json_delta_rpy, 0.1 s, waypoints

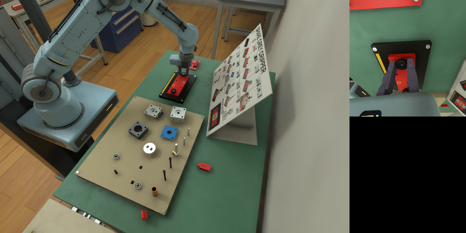R 462 418 16, 0 0 -100, 99 17 0, 24. Base. Camera 712 -303 602, -26 58 -77, 92 38 -2

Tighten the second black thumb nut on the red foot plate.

{"arm": {"position": {"x": 0.6, "y": -6.1, "z": 2.0}, "rotation": {"roll": 0.0, "pitch": 0.0, "yaw": -34.0}, "grip": 0.00}, "base": {"forward": 0.0, "left": -0.5, "turn_left": 0.0}}
